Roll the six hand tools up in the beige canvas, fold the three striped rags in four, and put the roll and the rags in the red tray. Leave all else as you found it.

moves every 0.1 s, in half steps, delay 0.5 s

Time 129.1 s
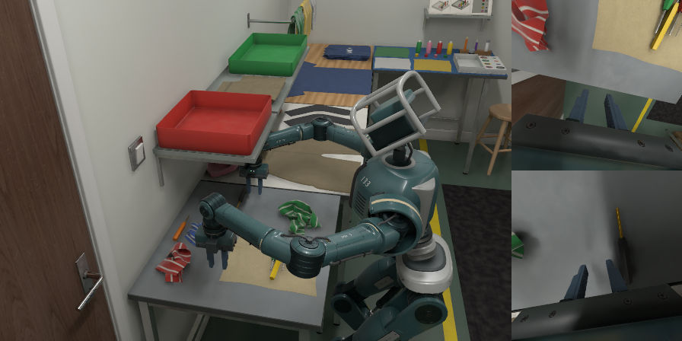C531 R489764655501600500403501523034e558707683 L464738517500600500597500477030e523691471

R481504510
R477504511
R474504515
R472504515500500502500
R472504515
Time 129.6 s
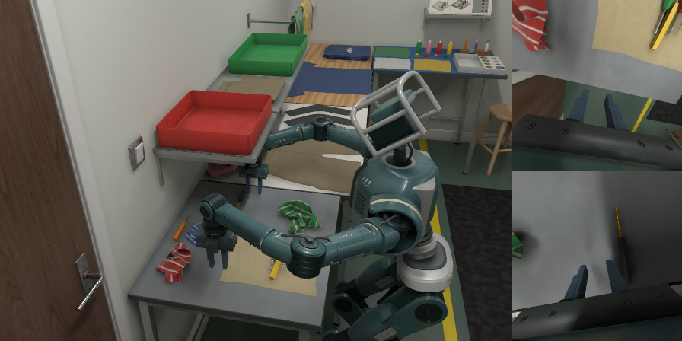C531 R488764655501600500403501523034e558707683 L464739517500600500597500477030e523691471

R476504513
R481502510
R485502506
hold
R498500502
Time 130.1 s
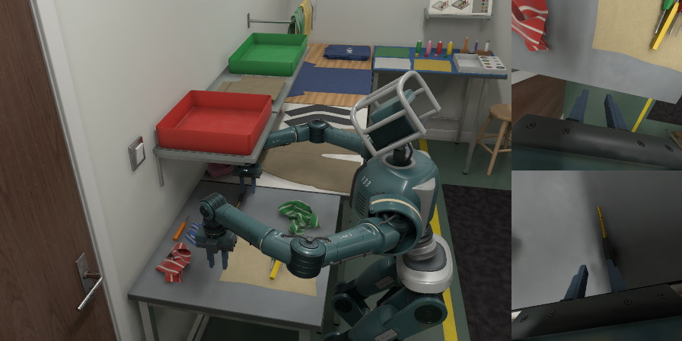C531 R482766659500600500403500523034e554708679 L464739517500600500597500477030e523691471

hold
hold
R501500506
R501502512
R500504520500498500500
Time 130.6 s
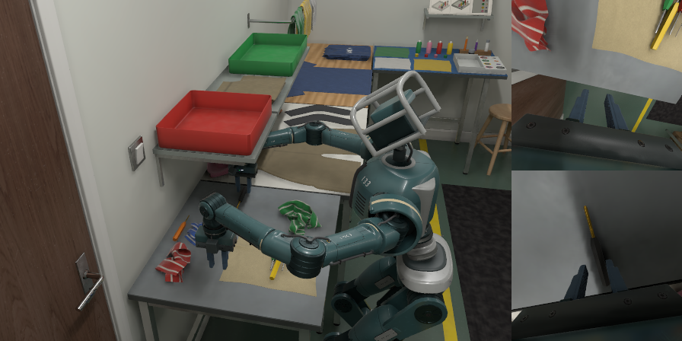C531 R478766661500600500403500523034e551709676 L464739517500600500597500477030e523691471

R501504524
R501508528500498500500
R499512526
R500518518502498500500
R501522508
R502520502
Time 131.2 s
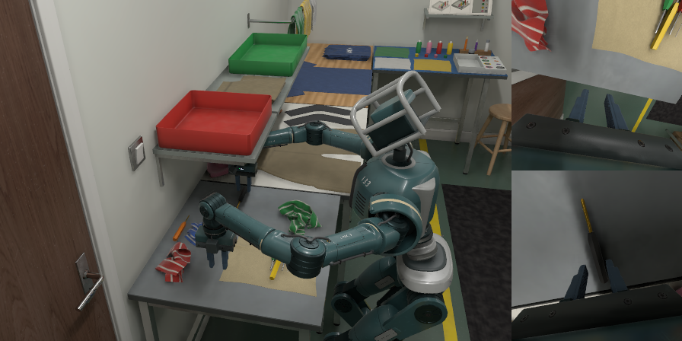C531 R478767664500600500402500522034e551709676 L464739517500600500597500477030e523691471

R500514502
hold
hold
hold
R500500498500500500496
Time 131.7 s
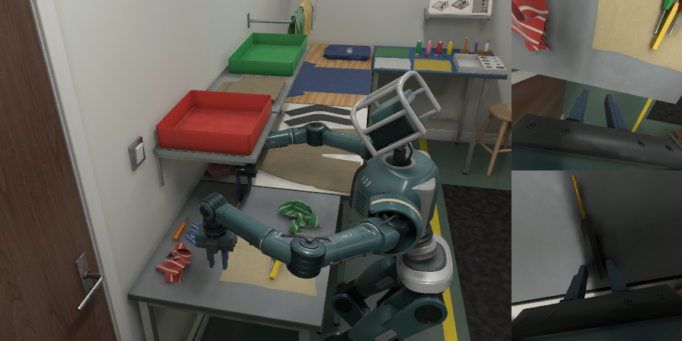C531 R478771669500600500402500521034e552710677 L464739517500600500597500477030e523691471

hold
R500500500500500500496
hold
R500500500500500500496
hold
R500500500500500500496
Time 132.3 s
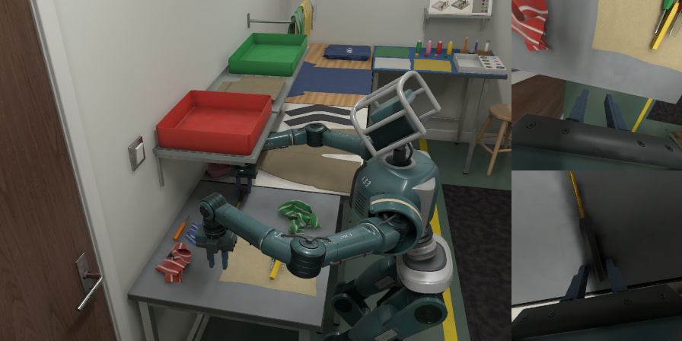C531 R478772669500600500402500521031e552711677 L464739517500600500597500477030e523691471

hold
R500500500500500500496
hold
hold
hold
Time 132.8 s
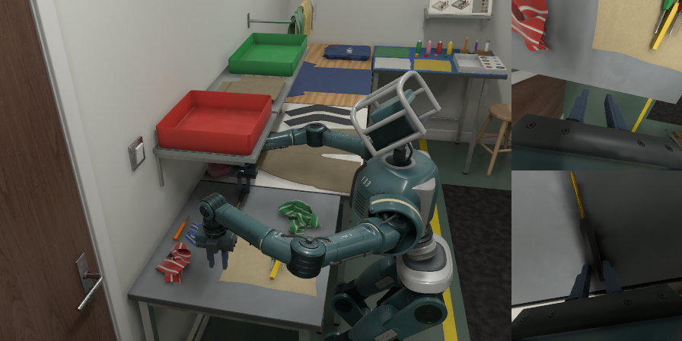C531 R478772669500600501402500521023e552711677 L464739517500600500597500477030e523691471

R500500500500500500496
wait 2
R509486495
R518474488
R527468475
R537472458
R543480441498500500500
R548488429
R551494427
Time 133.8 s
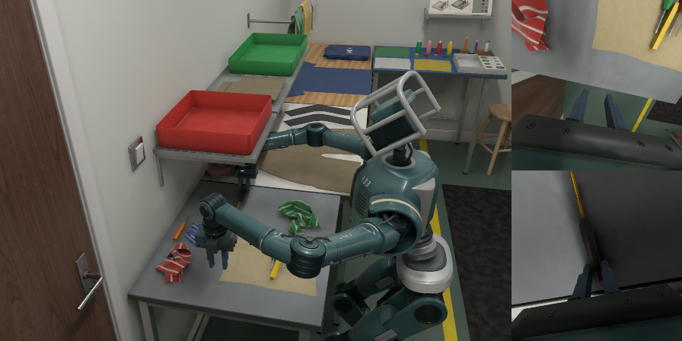C531 R479771669500600501402500521018e553711678 L464739517500600500597500477030e523691471

R549496427
R545496423
R539496420498502500500
R526496416498506500500
R514496415500510498500
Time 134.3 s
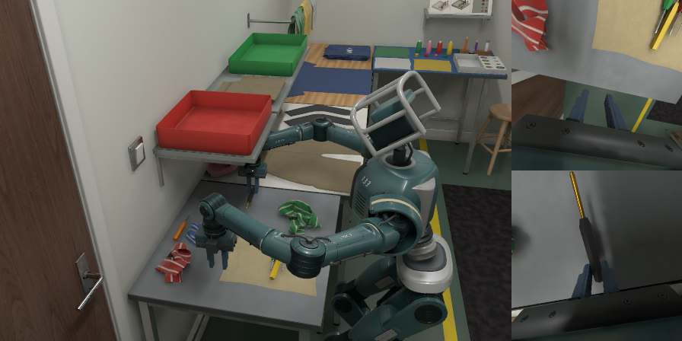C531 R489765656499600500402499521018e558708684 L464739517500600500597500477030e523691471

R508496412500512498500e459494457
R504496410498512500500e461494455
R504496412498512500500
R506498410500512500500
R504498412500510500500
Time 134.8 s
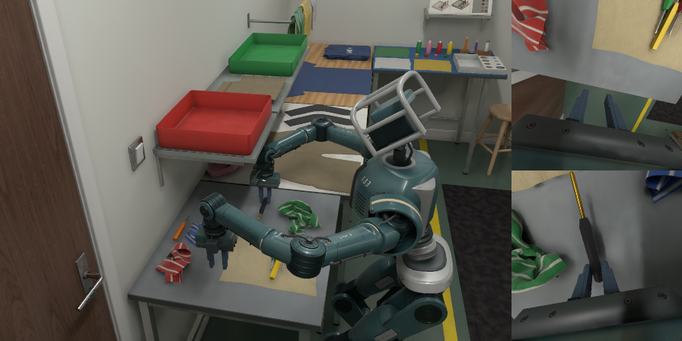C531 R500764634499600500403499523018e557708683 L464739517500600500597500477030e523691471

R504496416498512500500
R504494430498520500500
R502492444500530500500
R501490460500534500500
R499492470500536502500
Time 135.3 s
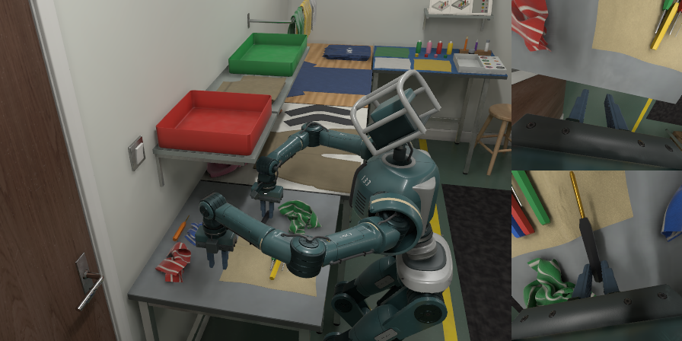C531 R501763610500600500406500534018e546708669 L464739517500600500597500477030e523691471

R499492474498536502500
R499490474498536500500
R499490472500536498500
R499492472500538500500
R499492474500538500500
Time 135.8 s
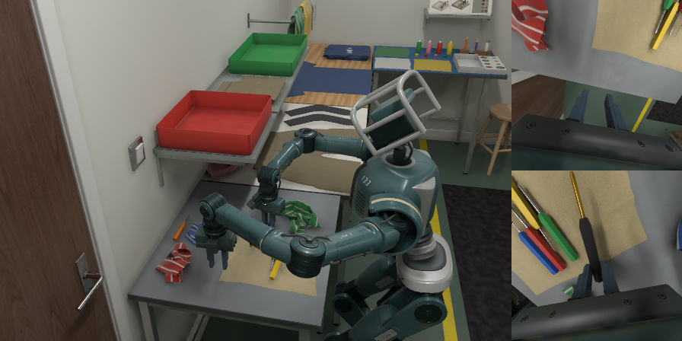C531 R502761592500600500416500554018e539707657 L464739517500600500597500477030e523691471

R499490476500536500500
R499490474500536500500
R499490472500538500500
R499490472500538500500
R499492476500534500500
